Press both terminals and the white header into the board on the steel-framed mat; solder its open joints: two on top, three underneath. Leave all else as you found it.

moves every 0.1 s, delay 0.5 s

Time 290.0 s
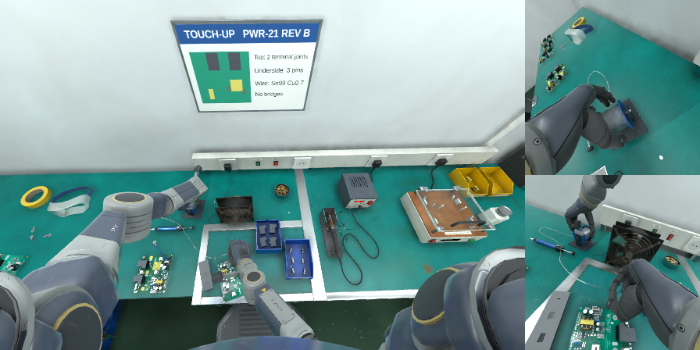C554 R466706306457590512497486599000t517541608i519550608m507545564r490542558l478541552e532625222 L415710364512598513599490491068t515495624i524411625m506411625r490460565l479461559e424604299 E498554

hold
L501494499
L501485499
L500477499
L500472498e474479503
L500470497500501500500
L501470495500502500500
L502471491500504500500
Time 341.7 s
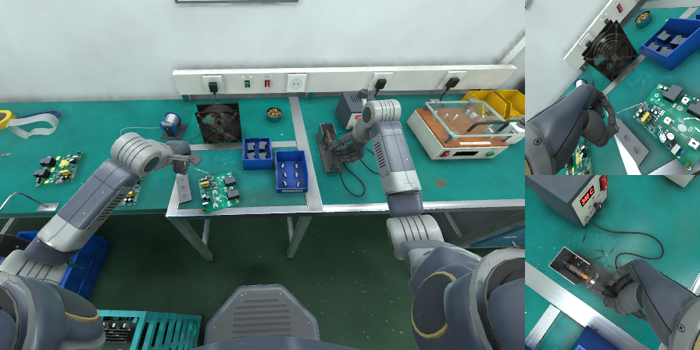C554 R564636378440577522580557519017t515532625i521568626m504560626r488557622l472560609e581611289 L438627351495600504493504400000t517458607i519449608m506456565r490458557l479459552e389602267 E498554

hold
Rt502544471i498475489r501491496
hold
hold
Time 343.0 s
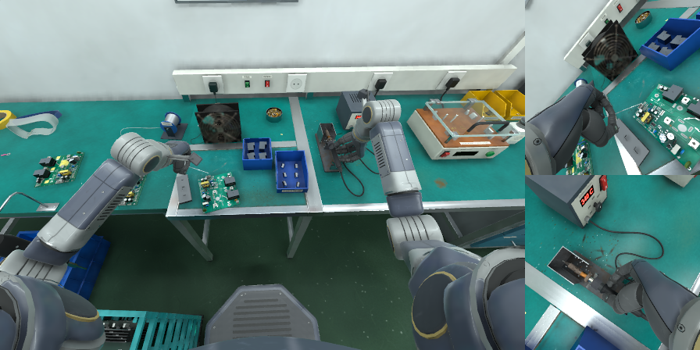C554 R564636378440577522580557519010t520536624i523562625m508560626r488557621l472558609e581611289 L438627351495600504493504400000t517458607i519449608m506456565r490458557l479459552e389602267 E498554

R500479499 L501497494500505504500
R500475499 L501497494500505503500
R500466499 L501496495499505504500
R498461498501498498500e506482513 L500496495499505504500
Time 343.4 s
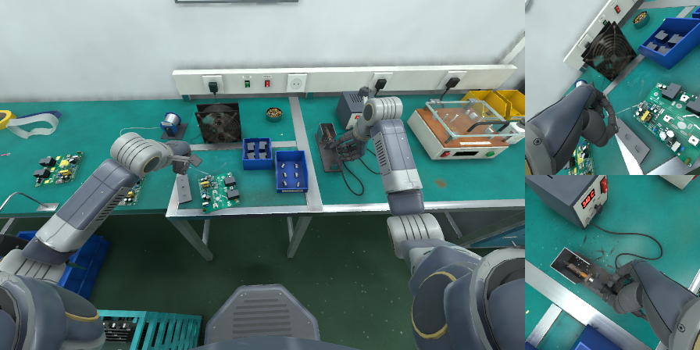C554 R564634378440577522580557519010t520536624i523562625m508560626r488557621l472558609e581610290 L439627350493600504490504401000t517458607i519449608m506456565r490458557l479459552e389602267 E498554

R492467495504494494500e505487508 L501497494499505504500
R486478491506491491500t499545471i497476489r501491496e503496502 L501497493499505504500
R483488490507489489500 L501497494500505504500
R483494491507488489500 L500497495500505503500
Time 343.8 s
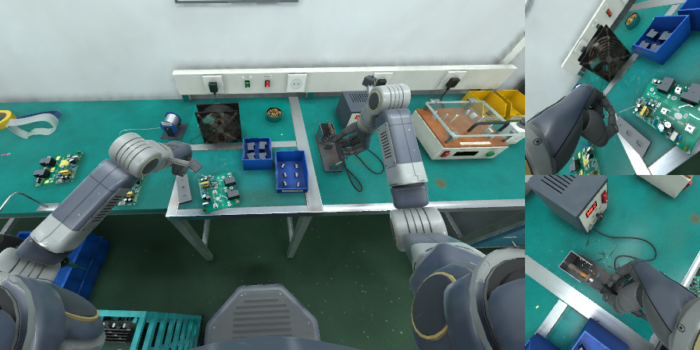C554 R564623378440577522580557518010t520536624i523562625m508560626r488557621l472558609e583605294 L438626348487599504481502402000t517458607i519449608m506456565r490458557l479459552e387599267 E498554

R482496491508487489500 L500499495499504503500
R483496490508488489500 L501502495499504503500
R483497490508488489500 L501505496500503502500
R483497490508488489500 L500507498
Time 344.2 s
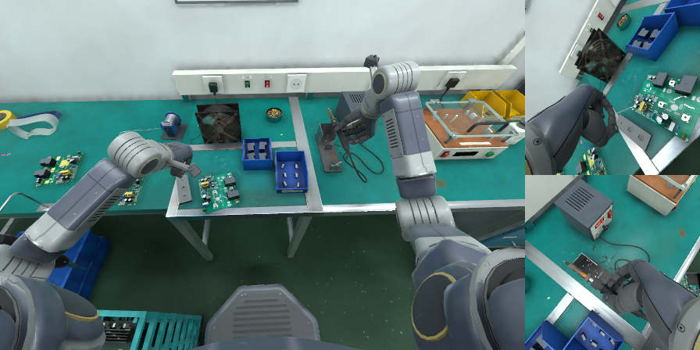C554 R560611376446582521583547530010t520536624i522562625m507560626r488557621l472558609e584603296 L439624346481598504474499403000t517458607i519449608m506456565r490458557l479459552e386597268 E498554

R483497490507488489500t498545471 L500508499
R483497490507488488500 L500507499500500500500
R482497490508488488500e503502496 L500504499
R482497490508488489500e504501495
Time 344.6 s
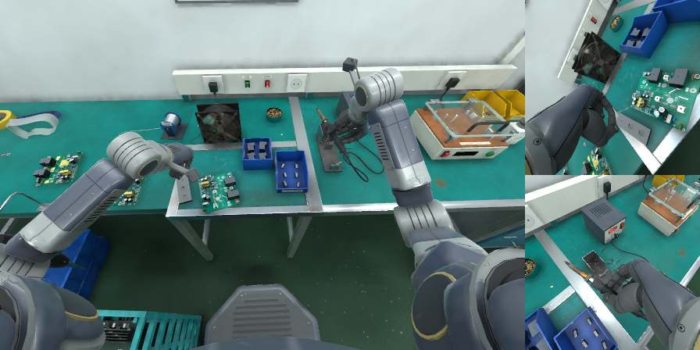C554 R553609372457588522582528550010t520536624i522562625m507560626r488557621l472558609e584605293 L439625344477597505468497405000t517458607i519449608m506456565r490458557l479459552e385596267 E498554

R483497489508488489500
R484497489508488489500
R483497490508488489500
R483497490507488489500
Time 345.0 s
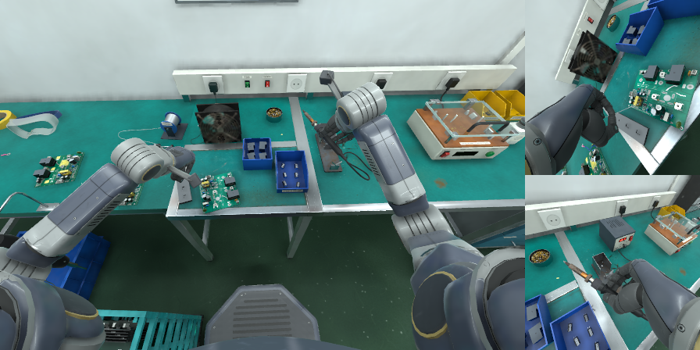C554 R545609368469592525575507566010t519536624i522562625m507560626r488557621l472558609e585607291 L439628344476597505467497406000t517458607i519449608m506456565r490458557l479459552e386598266 E498554

R483498489507488488500t497545471m498479488
R483498490508488488500e505498499
R483498490508488489500e506497499
R483497489508488489500m502482490r502490496e505497499
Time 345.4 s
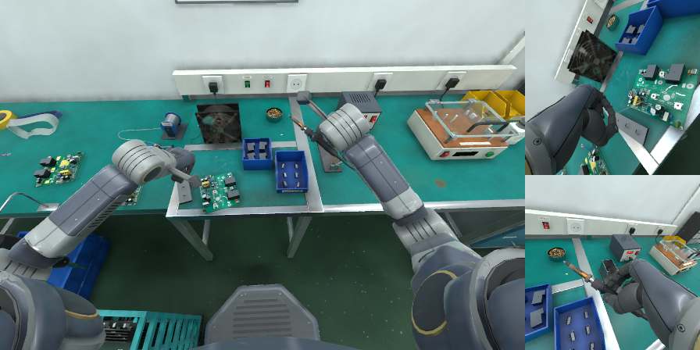C554 R538608364480593532561486578010t519536624i522562625m507560626r488557621l472558609e586608289 L439628344476597505467497406000t517458607i519449608m506456565r490458557l479459552e386598266 E498554

R483497489508488489500e505497499
R484498489508488489500e505496500
R484498490507488489500
R484498490507488488500t496545471m505483491r501491496
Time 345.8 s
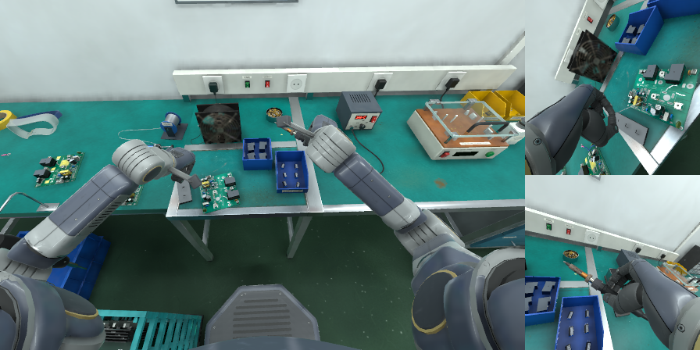C554 R531607361490591540541467585010t519536624i522562625m502559625r488557621l472558609e588608288 L439628344476597505467497406000t517458607i519449608m506456565r490458557l479459552e386598266 E498554

R483498489508488488500
R483498489508488489500
R484498489508488489500m503481490
R484498489508488489500e506488506
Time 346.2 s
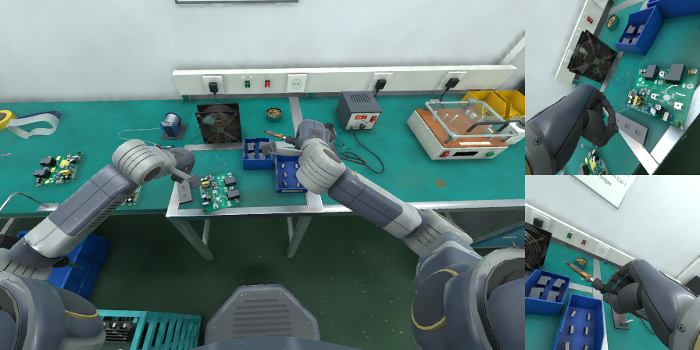C554 R524606357497587549518452586010t519536624i522562625m500559625r488556621l472558609e590606288 L439628344476597505467497406000t517458607i519449608m506456565r490458557l479459552e386598266 E498554

R484498489508487489500
R484498490507488489500
R485498490507488488500
R484499489508488488500
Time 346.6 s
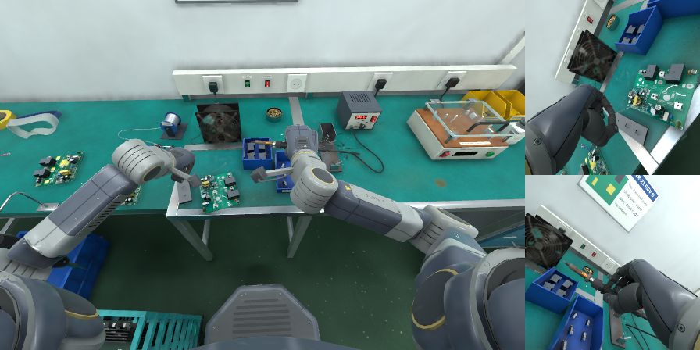C554 R517605353502582558497442582010t519536624i522562625m502559625r488557621l472558609e591604289 L439628344476597505467497406000t517458607i519449608m506456565r490458557l479459552e386598266 E498554

R484499489508488489500
R484498489508488489500
R485498490508488488500e501483513
R484500490507488489500e499483513
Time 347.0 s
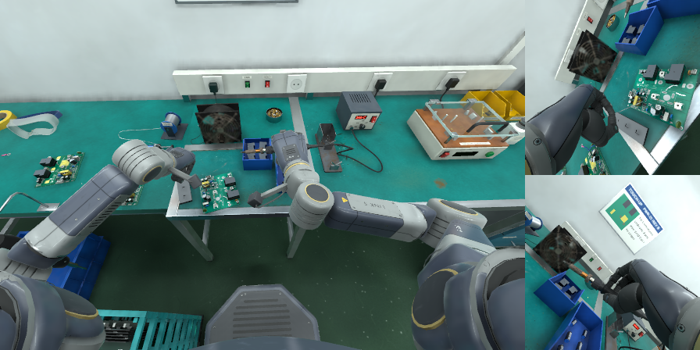C554 R509605349504573568469436570010t519536624i522562625m501559625r488557621l472558609e593598293 L439628344476597505467497406000t517458607i519449608m506456565r490458557l479459552e386598266 E498554

R480506491506489491500m504480489e493491512
R478513492505492492500e486500511
R478518494504495495500e482507509
R479521496502497498500
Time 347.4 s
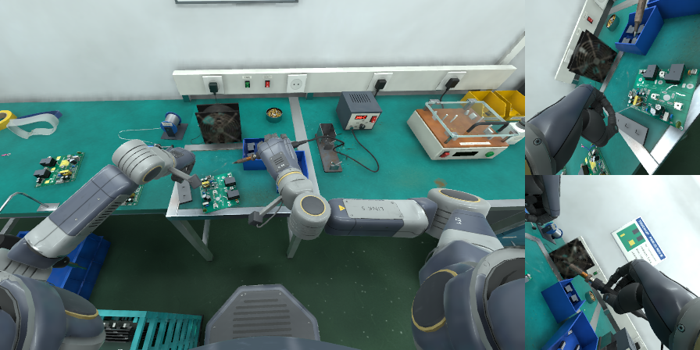C554 R502604345503563577446436554010t519536624i522562625m501559625r488557621l472558609e594592297 L439628344476597505467497406000t517458607i519449608m506456565r490458557l479459552e386598266 E498554

R479523497
R481522497
R484519498
R487516498
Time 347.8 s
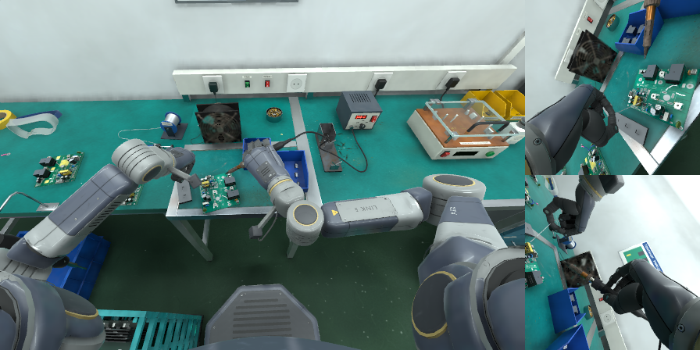C554 R494606342500557582431440541010t519536624i522562625m501559625r488557621l472558609e591590301 L439628344476597505467497406000t517458607i519449608m506456565r490458557l479459552e386598266 E498554

R492513498
R497510499
R500505499
R501501499m504479488e499497503
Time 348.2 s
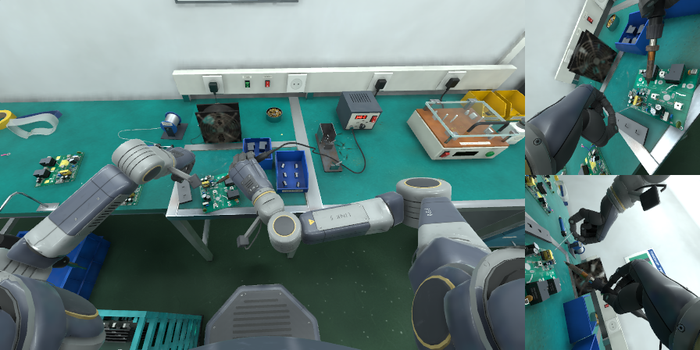C554 R484617341499555583429441538010t519536624i522562625m501559625r488557621l472558609e580598303 L439628344476597505467497406000t517458607i519449608m506456565r490458557l479459552e386598266 E498554

R501500499500500499500e499496503
hold
hold
hold
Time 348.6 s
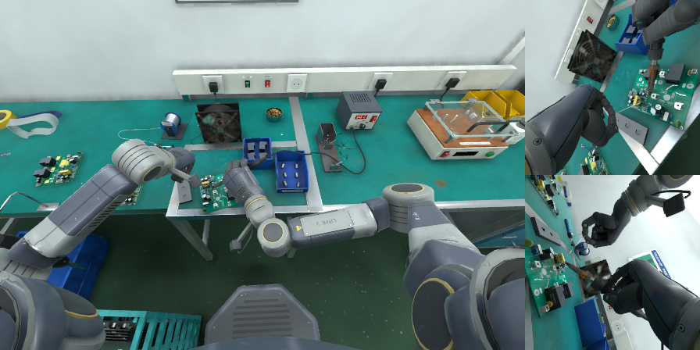C554 R481623341499555583429441538010t519536624i522562625m501559625r488557621l472558609e578601302 L439628344476597505467497406000t517458607i519449608m506456565r490458557l479459552e386598266 E498554

hold
hold
L501499499
R502499500 L501499498
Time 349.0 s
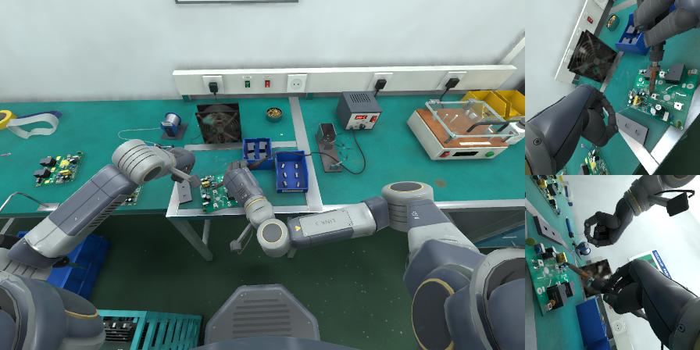C554 R481623341499555583429442538010t519536624i522562625m502559625r488557621l472558609e577600303 L439628344476597505467497406000t517458607i519449608m506456565r490458557l479459552e386598266 E498554

hold
R501499499 L501499499
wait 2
R502503497 L503505499500500502500
R503508496 L506510498501500503500e502501504
R504510496 L507512498501500504500
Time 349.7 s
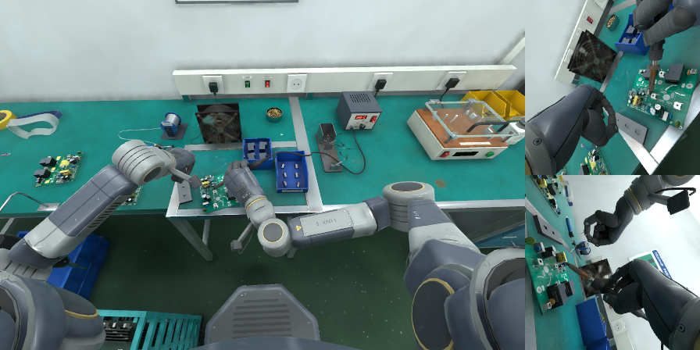C554 R481623341499555583429442538010t519536624i522562625m502559625r488557621l472558609e578600303 L439628344476597505467497406000t517458607i519449608m506456565r490458557l479459552e386598266 E498554

R503508496 L507512498501500504500
R502505497 L507512498501500503500
L506510498501500503500
L503506498
hold
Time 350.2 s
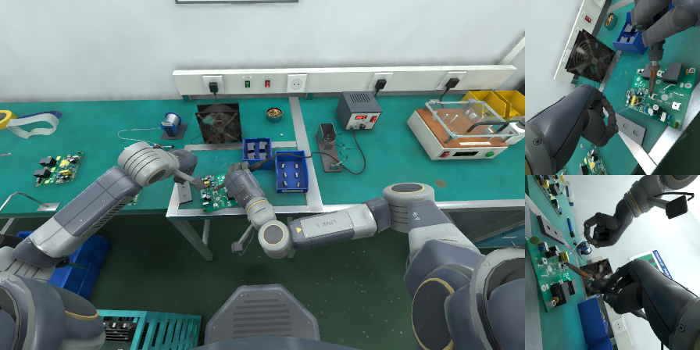C554 R482625340499555583429441538010t519536624i522562625m502559625r488557621l472558609e578601302 L440631343474596506467496406000t517458607i519449608m506456565r490458557l479459552e386598267 E498554

hold
hold
hold
hold
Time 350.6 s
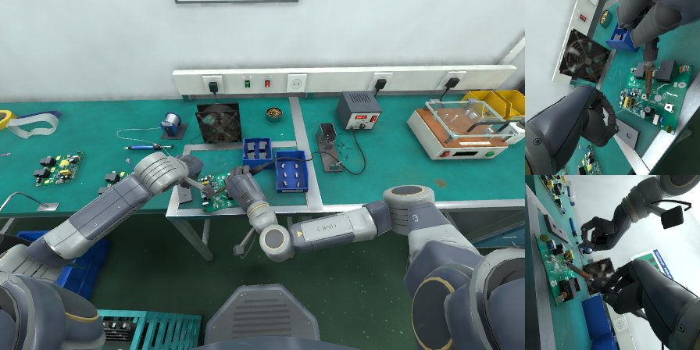C554 R482627340499555583429441538010t519536624i522562625m502559625r488557621l472558609e579601301 L442636343469595507468496405000t517458607i519449608m506456565r490458557l479459552e388600268 E498554

hold
R500503499 L502501499
R499506500 L502503498
R499505500 L502503498
L502502498
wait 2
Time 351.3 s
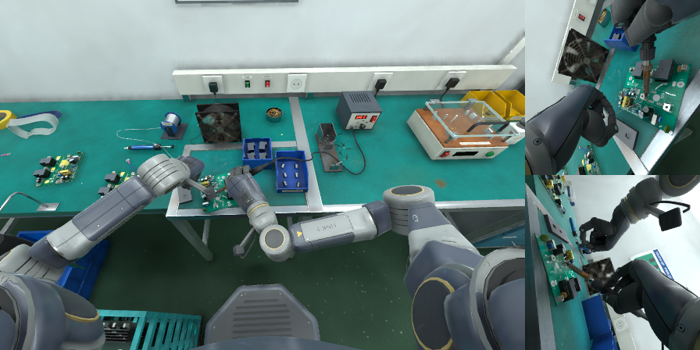C554 R482628340500555583429442539010t519536624i522562625m502559625r488557621l472558609e578601301 L443636343469595507468496405000t517458607i519449608m506456565r490458557l479459552e388601268 E498554

hold
hold
hold
hold
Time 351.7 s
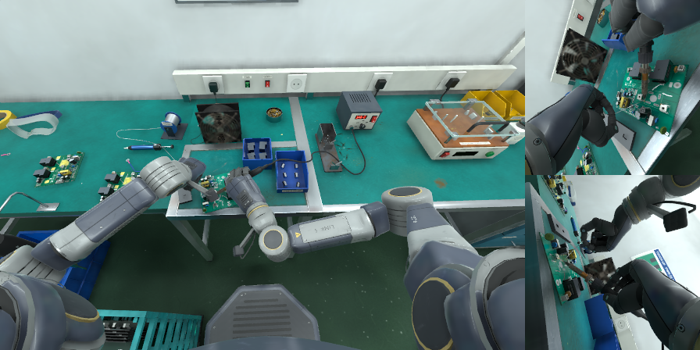C554 R482629340499555583429442538010t519536624i522562625m502559625r488557621l472558609e578602301 L443638342469595507468496405000t517458607i519449608m506456565r490458557l479459552e389601268 E498554

hold
R500500499
hold
L500500499
hold
L501500499
L501500499
L501501499
L501501499
L501501499
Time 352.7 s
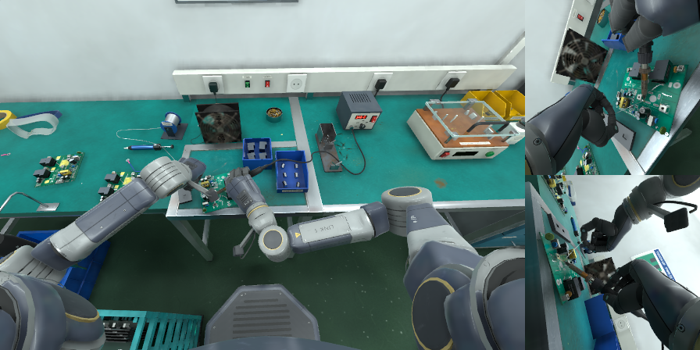C554 R482629340500555583429441539010t519536624i522562625m502559625r488557621l472558609e578602301 L443638342469595507468496405000t517458607i519449608m506456565r490458557l479459552e389601268 E498554

hold
R501500499 L501500499
hold
hold
L501499499
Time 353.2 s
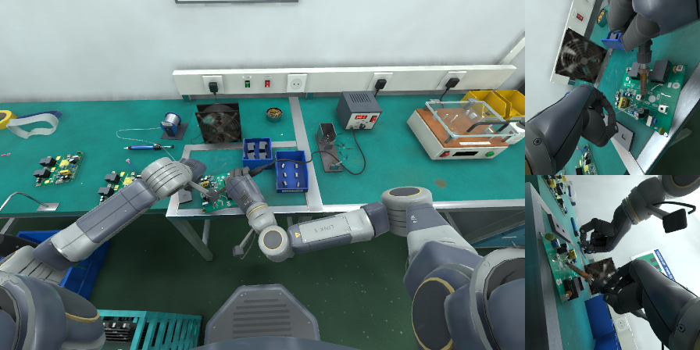C554 R482629340499555583429441538010t519536624i522562625m502559625r488557621l472558609e578602301 L443638342469595507468496405000t517458607i519449608m506456565r490458557l479459552e389602268 E498554

hold
L501500499
L501500499
hold
